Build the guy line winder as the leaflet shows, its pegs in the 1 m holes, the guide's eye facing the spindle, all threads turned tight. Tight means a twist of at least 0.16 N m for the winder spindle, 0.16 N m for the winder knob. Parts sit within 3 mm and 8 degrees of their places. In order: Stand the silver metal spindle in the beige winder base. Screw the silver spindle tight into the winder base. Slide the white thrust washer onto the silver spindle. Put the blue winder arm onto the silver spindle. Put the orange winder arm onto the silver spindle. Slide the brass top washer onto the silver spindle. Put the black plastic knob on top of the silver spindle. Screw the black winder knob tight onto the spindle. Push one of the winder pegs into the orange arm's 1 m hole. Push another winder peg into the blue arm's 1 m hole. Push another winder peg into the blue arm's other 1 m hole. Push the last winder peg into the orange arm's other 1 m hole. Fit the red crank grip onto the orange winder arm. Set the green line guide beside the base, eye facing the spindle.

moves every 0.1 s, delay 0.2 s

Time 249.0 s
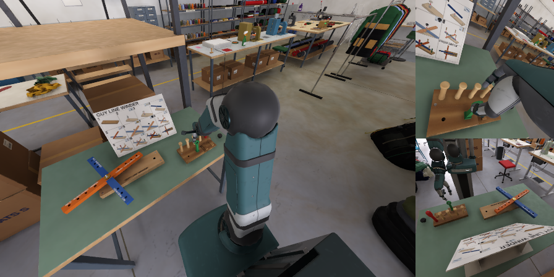C547 R482649397479598506495493600028t515517624i515576625m507544574e517540306 E475547

R543508536498503493500
R541514535498502493500t500499500i500501500
R539520533498501494500
R537527531498501494500
R534531530499500495500
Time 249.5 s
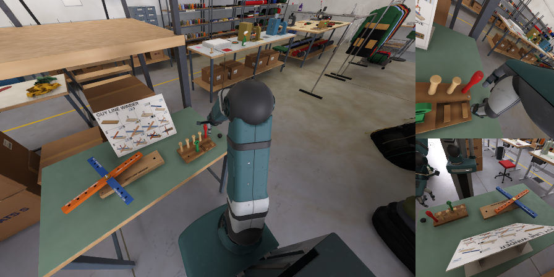C547 R503653416491600503499497600029t515516624i515578625m507544574e520546321 E475547

R530533526499500496500
R524533521499500496500
R516528513
R508521506
R503513501
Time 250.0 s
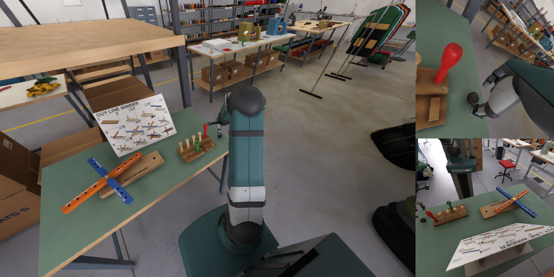C547 R518670429499600499499501600030t515516624i515578625m507544574e524558337 E475547

hold
hold
hold
R500505505
R500511509
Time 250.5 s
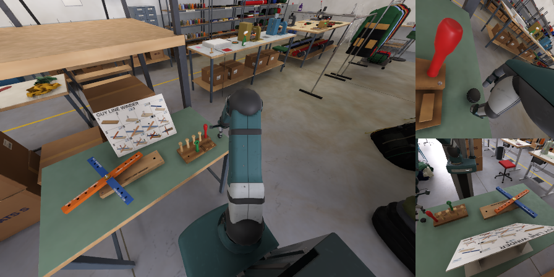C547 R520675430500600500500500600030t515516624i515578625m507544574e524560339 E475547

R500515508
R500516504
R500515502
R500513501
R500508500
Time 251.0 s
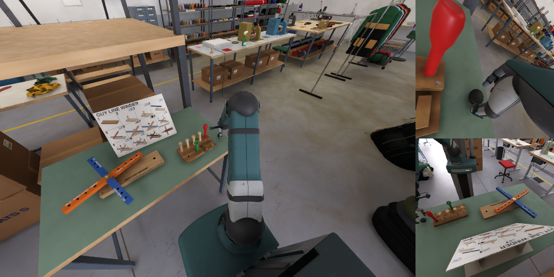C547 R520681433500600500500500600030t515516624i515578625m507544574e524565344 E475547

hold
hold
Rt500505500i500495500
hold
Rt500505500i500495500
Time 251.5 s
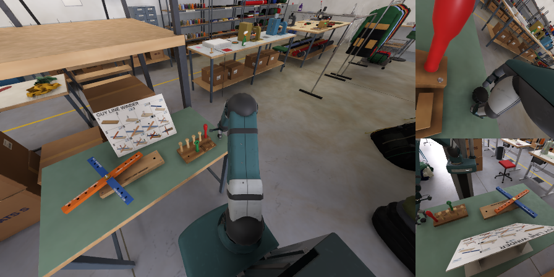C547 R520684433500600500500500600029t515517624i515577625m507544574e524566345 E475547

Rt500504500i500495500
Rt500504500i500495500
Ri500495500
Rt500504500i500495500
Rt500502499i500497499
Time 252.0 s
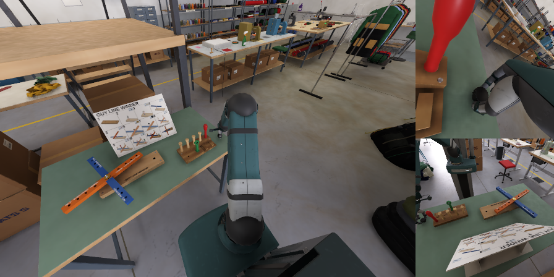C547 R520684433500600500500500600019t515523624i515569626m507544574e524566345 E475547

Rt500506498i501493498m500500498
Rt501510498i502490497m500500497
Rm500500497
Ri501491498m500500497
Rm500500497
Rm500500497
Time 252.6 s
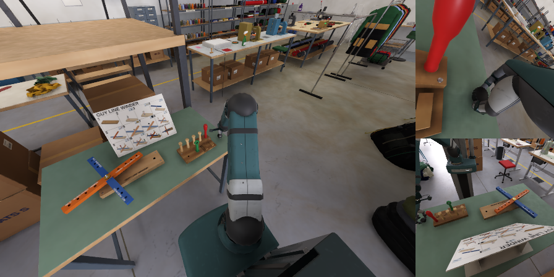C547 R520684433500600500500500600017t515523624i516568625m507544570e524566345 E475547

Rm500500497
R500498500
R500492500m500500497
R499484499
R492474492500498500500m500500497
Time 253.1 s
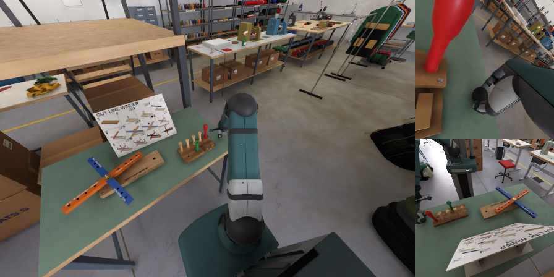C547 R520683433500600500500500600017t515523624i515568625m507544566e524565344 E475547

R484466486500497500500
R479461481499496500500
R476459478499495500500m500501499
R472459476500494500500
R470462474500494500500
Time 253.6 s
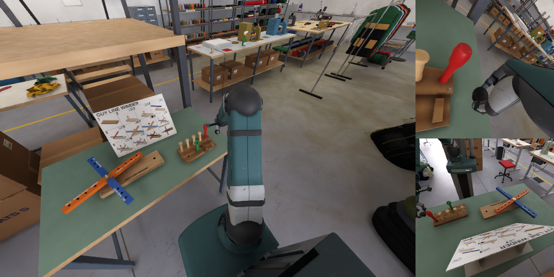C547 R511664425500600500493500600017t515523624i515568625m507544563e521553331 E475547

R466468471499493500500
R462476468499491500500
R459485466499490500500
R457492466499490500500
R455496465499489500500
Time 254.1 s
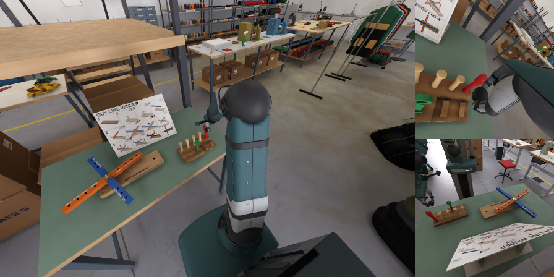C547 R494649409501600501479500598018t515523624i515568625m507545563e517542314 E475547

R453498465499489500500
R452499466499488501500
R452499467500488501500
R452500468500488501500
R451500468499487500500
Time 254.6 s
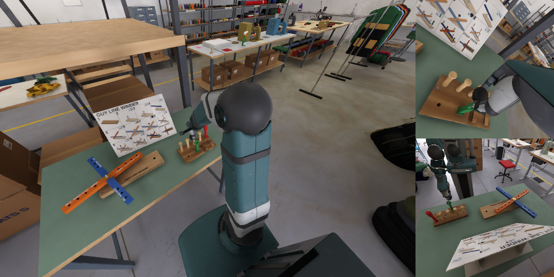C547 R470648391500600500458500591018t515523624i515568625m507545563e513539304 E475547

R449500469499487500500
R448501470499487501500
R448501471500488501500
R448500471500488501500
R448500472500488500500
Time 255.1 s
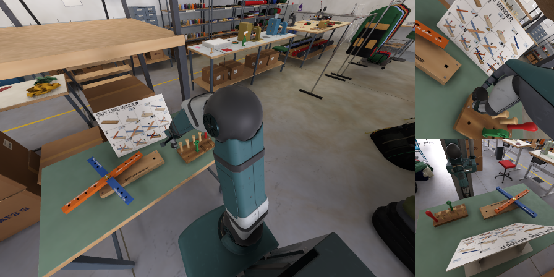C547 R445648375501600500438500579018t515523624i515568625m507545563e507539301 E475547

R447500473500488500500
R446501474500489501500
R446501475499489501500
R446501476500490500500
R446501477500490501500
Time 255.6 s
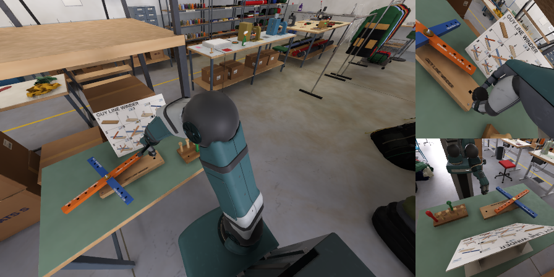C547 R418648362501600500423500563018t515523624i515568625m507545563e497543302 E475547

R446502477500491501500
R446503478500491501500
R446504479500492501500
R446506479500492500500
R447509480500493500500
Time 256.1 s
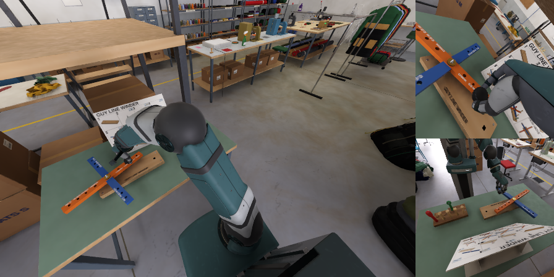C547 R390649351501600500413500549018t515523624i515568625m507545563e482550303 E475547

R448511481500494501500
R455514484500495501500
R464517487500496501500
R479518492
R493516496500499501500
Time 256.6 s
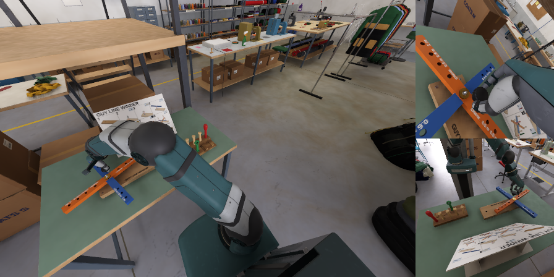C547 R366655343501600500408501539018t515523624i515568625m507545563e466563304 E475547

R499509499
hold
hold
hold
hold
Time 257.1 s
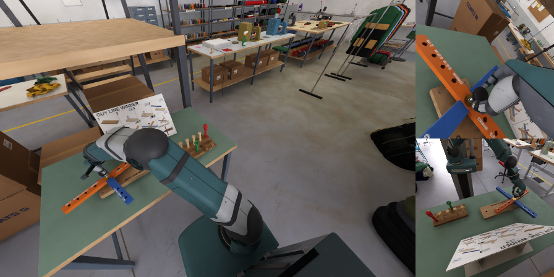C547 R364660342500600500408500538018t515523624i515568625m507545563e464566304 E475547

R500502500
R500504500
R500505500
R500505500
R500505500
R500505500
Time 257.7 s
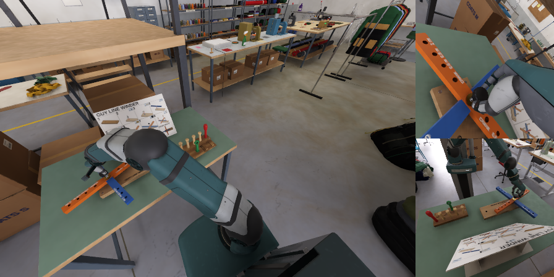C547 R364662342500600500408500538018t515523624i515568625m507545563e463567304 E475547

R500505501
R500504501
hold
hold
Rt501505499i501495499m500500501
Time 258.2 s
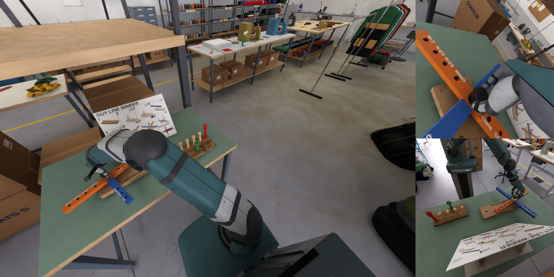C547 R364663342500600500408500538018t515523624i515567625m507545563e462567305 E475547

Rt500496500i500504500m500500502
Rt498496500i502505500m500500503
Rt492498500i507503500m500500503
Rt486502500i513498500
Rt483506500i515494500m500500502
Rt488508500i511493500
Rt497510500i503491499m500500502
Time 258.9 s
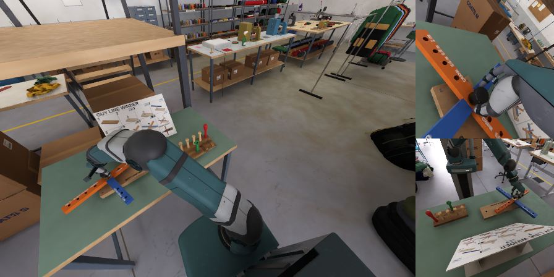C547 R364664342500600500408500538021t502521624i528569625m507545567e462568305 E475547

Rt505512500i496489498
Rt509513499i493487497
Rt510508500i494491498
Rt511507499
Rt512507499i494492497
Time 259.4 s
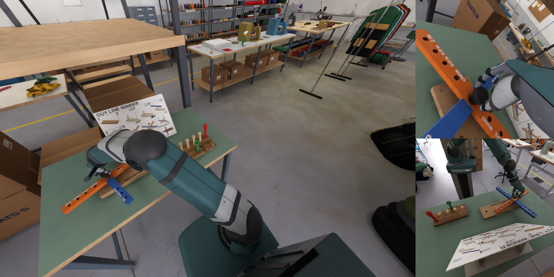C547 R364664342500600500408500538009t499529624i530561625m507545568e463568305 E475547

Rt513508499i493492497m500500501
Rt513509498i491493496
Rt514510498i491492497
Rt514511497i492491496
Rt513512497i495490497
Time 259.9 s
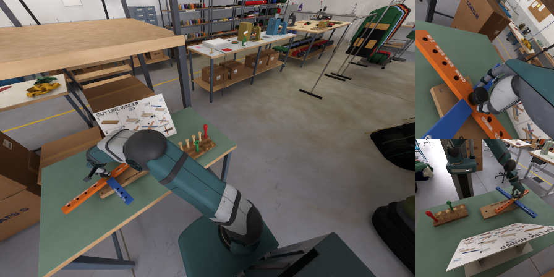C547 R364664342500600500408500538016t506524625i522566625m507545569e463568305 E475547

hold
Rt505500499i498502500
Rt503497499i498505500
Rt502497500i499505500
Rt496498500i504503500
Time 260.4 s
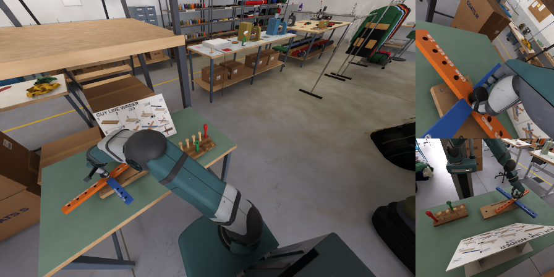C547 R364664342500600500408500538021t516520624i515569625m507545569e463568305 E475547

Rt488501500i511499500
Rt482505500i516495500
Rt484508500i516493500
Rt492509500i507492499
Rt502511500i499489499
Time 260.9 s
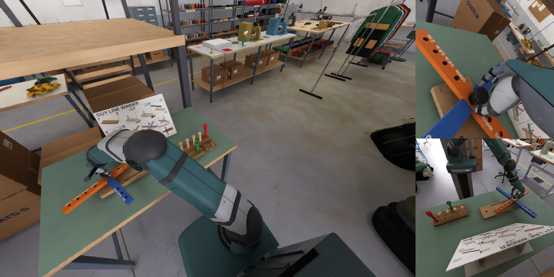C547 R364664342500600500408500538019t500522624i530568625m507545569e463568305 E475547

Rt508513499i493487497
Rt511509500
Ri494492497
Rt511507499i494492497
Rt512508499i493493497
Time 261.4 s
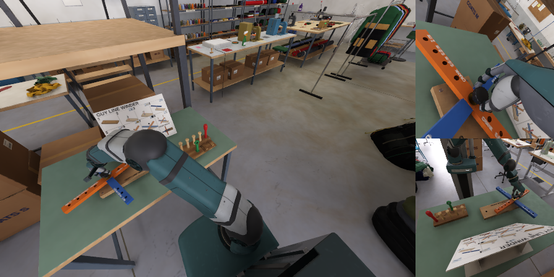C547 R364664342500600500408500538010t500528625i530561625m507545569e463568305 E475547

Rt513508498i493492497
Rt514509498i492492497
Rt514510497i492491496
Rt513512497i493490497
Rt511513497
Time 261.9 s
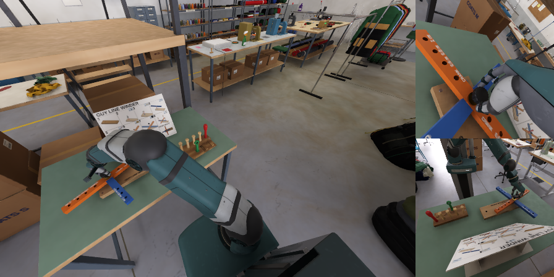C547 R364664342500600500408500538017t509523625i521566625m507545569e463568305 E475547

Rt506501500i497501500
Rt504498500i498503500
Rt503496500i499505500
R500500500t499497500i501504500
Rt491499500i508501500
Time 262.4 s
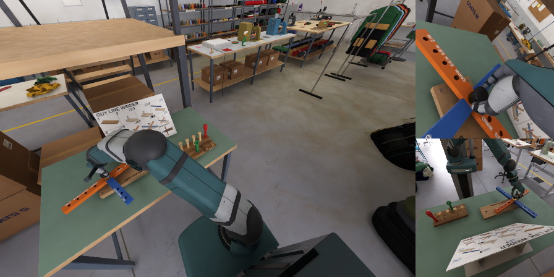C547 R364664342500600500408500538022t517520625i515570625m507545569e463568305 E475547

Rt484504500i515497500
Rt482508500i517493500
Rt488509499i511492499
Rt498510499i502490498
Rt506512499i495488498
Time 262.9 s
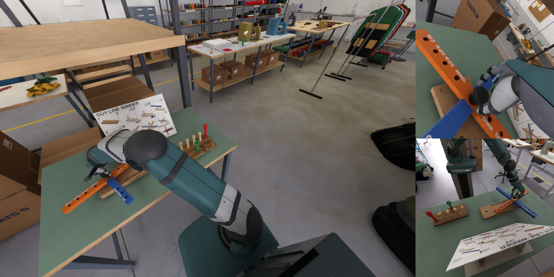C547 R364664342500600500408500538016t498524625i533566625m507545569e463568305 E475547

Rt509513499i493488497
Rt510508500i494492498
Rt511508499i494492497
Rt512507499i493493497
Rt512508499i492493497
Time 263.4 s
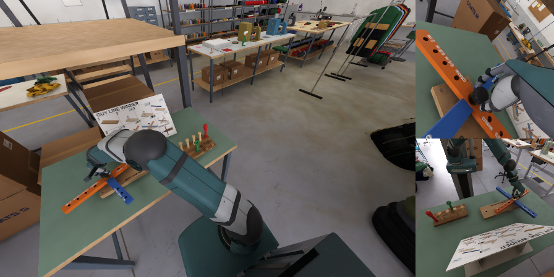C547 R364664342500600500408500538010t500528624i530561625m507545569e463568305 E475547

Rt513509498i492493497
Rt514510498i492492497
Rt514512497i493491497
Rt512513497i495490497
Rt510514497
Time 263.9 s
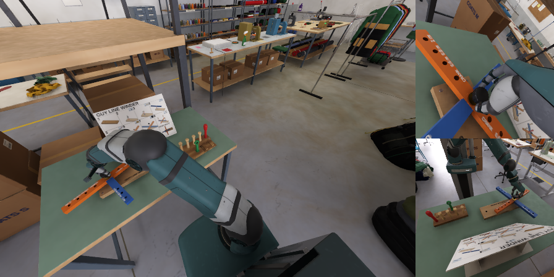C547 R364664342500600500408500538018t510522625i519566625m507545569e462568305 E475547

Rt504500499i498502500
Rt503497499i499505500
Rt501496500i499505500
Rt494498500i505503500
Rt486502500i512499500
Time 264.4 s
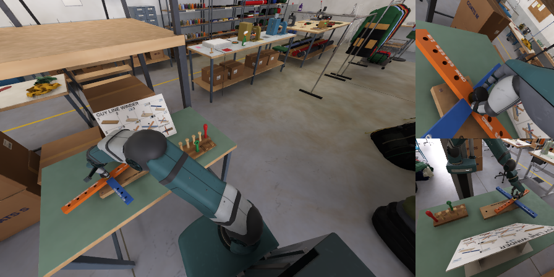C547 R364664342500600500408500538023t517519624i515571625m507545569e463568305 E475547

Rt482506500i517494500
Rt486508500i514492500
Rt495509500i506491499
Rt503512499i497489498
Rt508513499i493488497
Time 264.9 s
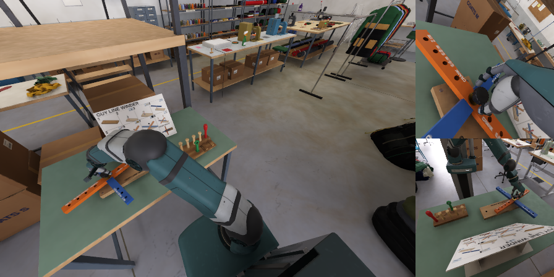C547 R364664342500600500408500538014t498526625i533564625m507545569e463568305 E475547

Rt510509500
Rt510508500
Rt511508499i494492497
Rt512508498i493493497
Rt513508498i492493497
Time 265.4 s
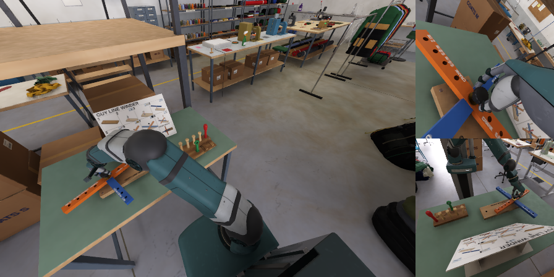C547 R364664342500600500408500538011t501527625i530562625m507545569e462568305 E475547

Rt514510498i492492497
Rt514511498i492491497
Rt513512497i493490497
hold
Rt506501499i497501500
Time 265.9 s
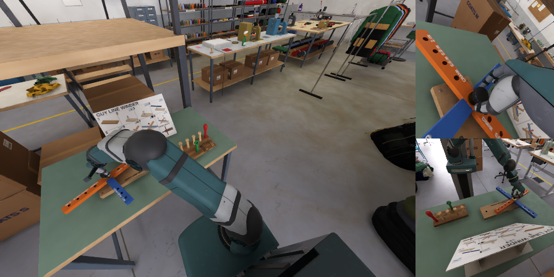C547 R364664342500600500408500538019t512522625i518566625m507545569e462568305 E475547

Rt503498499i498504500
Rt502497500i499505500
Rt497498500i502504500
Rt489500500i510501500
Rt483504500i516496500
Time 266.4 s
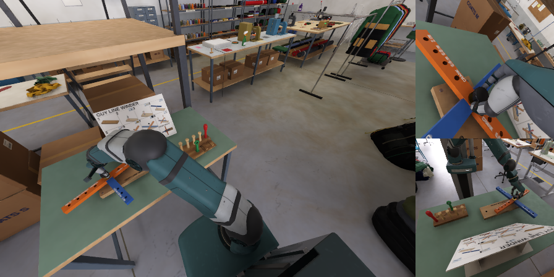C547 R364664342500600500408500538024t516519624i515571625m507545569e463568305 E475547

Rt483508500i516493500
Rt490509500i509492499
Rt500511500i500490499
Rt507513499i494488497
Rt509512499i493488497
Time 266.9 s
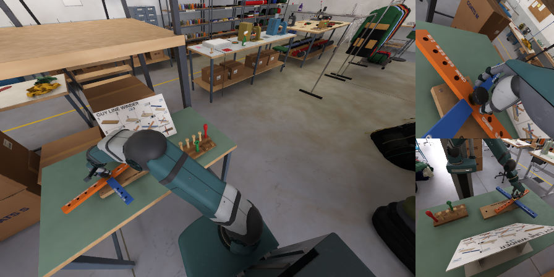C547 R364664342500600500408500538011t497527625i532563625m507545569e463568305 E475547

Rt511508499i495491497
Ri494492497
R500500500t512507499i493493497
Rt513508499i492493497
Rt514509498i493492497
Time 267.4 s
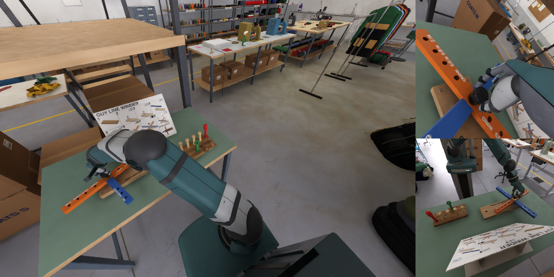C547 R364664342500600500408500538012t501527624i528563625m507545569e463568305 E475547

Rt514510498i493491497
Rt513512497i493490497
Rt512513497
Rt510514497
Rt505499500i498503500
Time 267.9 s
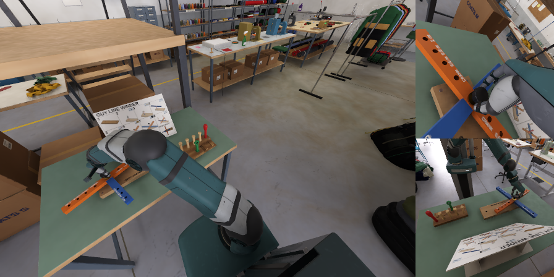C547 R364664342500600500408500538019t512522625i516567625m507545569e462568305 E475547

R500500499500500500500t504496499i499506500
Rt501497500i500505500
Rt493499500i506502500
Rt485503500i514497500
Rt482507500i517494500
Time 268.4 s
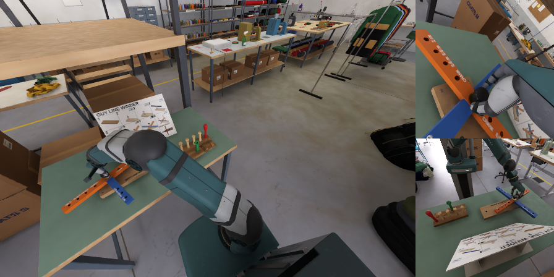C547 R364664341500600500408500538025t515519625i516572625m507545569e463568305 E475547

Rt487508499i513492499
Rt496510500i504491499
Rt505512499i496489498
Rt509513499i493488497
Rt510509500i494491498
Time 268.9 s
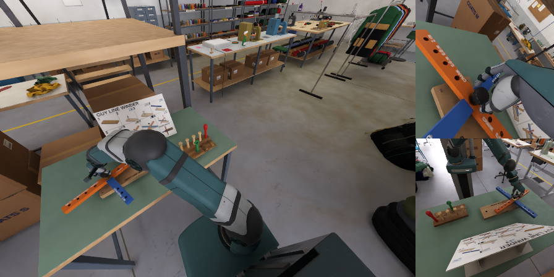C547 R364664341500600500408500538010t498528625i532561624m507545569e462568305 E475547

Rt510508500i494492498
Rt511508499i493493497
Rt512508498i493493496
Rt513509498i492493497
Rt514510498i493492497
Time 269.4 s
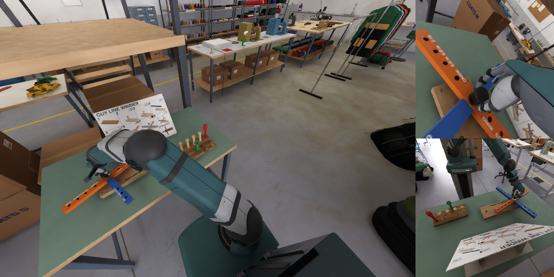C547 R364664341500600500408500538013t502526625i527563625m507545569e463568305 E475547

Rt514511497i493491497
Rt512513497i494490497
Rt510514497
Rt505500499i497502500
Rt503497499i499505500
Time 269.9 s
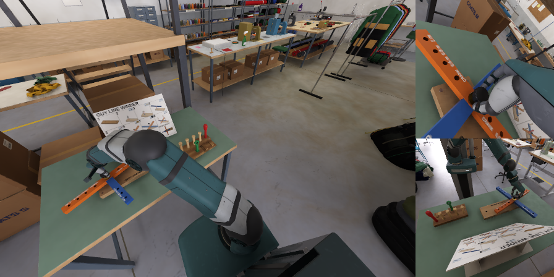C547 R364664341500600500408500538019t514522625i515567625m507545569e462568305 E475547

hold
Rt496498500i504503500
Rt487501500i511499500
Rt482505500i517495500
Rt483508500i515493500
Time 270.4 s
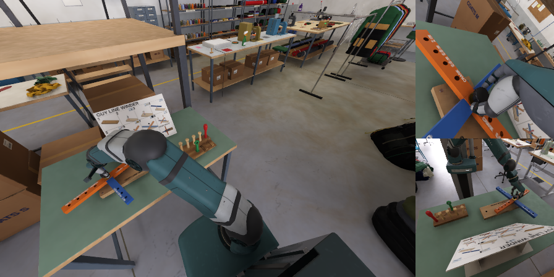C547 R364664341500600500408500538024t512519624i519571625m507545569e462568305 E475547

Rt492509500i507492499
Rt502511500i498490498
Rt509513499i494487497
Rt511509500i494490498
Ri495492498
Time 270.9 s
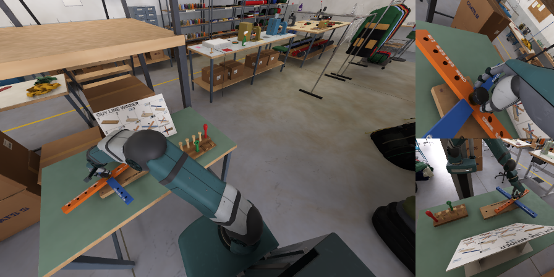C547 R364664342500600500408500538009t498529624i531561624m507545569e462568305 E475547

Rt511508499i494493497
Rt512508499i493493497
Rt513508498i492493497
Rt514509498i492493497
Rt514510497i492492497
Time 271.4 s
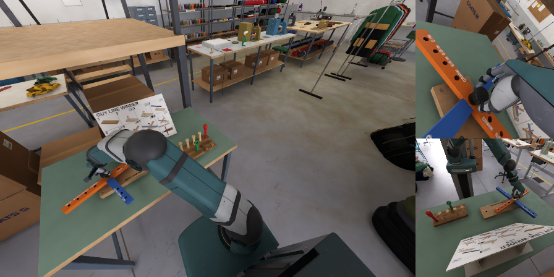C547 R364664341500600500408500538014t503525625i526564625m507545569e462568305 E475547

Rt513512497i493490497
Rt511513497
Rt506501500i497501500
Rt504498500i499503500
Rt503497500i499505500
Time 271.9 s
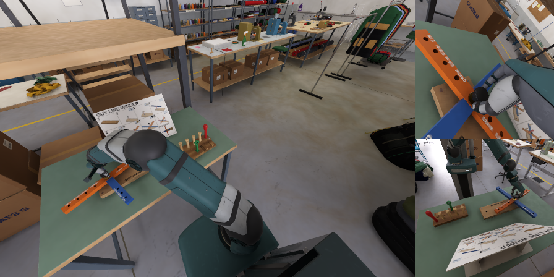C547 R364664341500600500408500538019t515522625i515567625m507545569e462568304 E475547

Rt499497500i502504500
R500500501t491499500i508501500
Rt484503500i515497500
Rt482507500i517493500
Rt489509499i511492499
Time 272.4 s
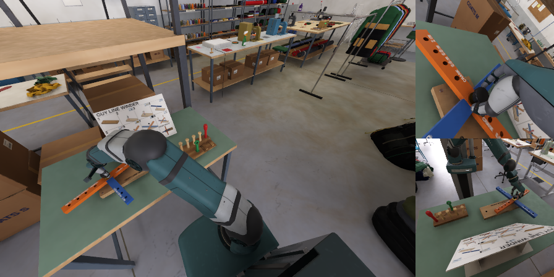C547 R364664342500600500408500538024t508519625i522571625m507545569e462568305 E475547

Rt498511500i502490499
Rt506513499i495488498
Rt509513499i493488497
Rt510509500i494492498
Rt511508499
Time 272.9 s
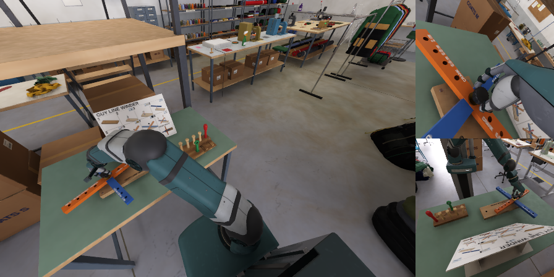C547 R364664342500600500408500538009t499529625i531560625m507545569e462568305 E475547

Rt511508499i493493497
Rt512508498i492493496
Rt513509498i492493497
Rt514510497i492492497
Rt513512497i493491497
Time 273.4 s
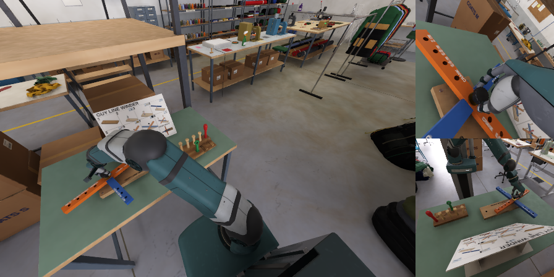C547 R364664342500600500408500538015t505524625i524564625m507545569e462568305 E475547

Rt512513497i495490497
hold
Rt504500499i498503500
Rt503497499i499505500
Rt501497500i499505500
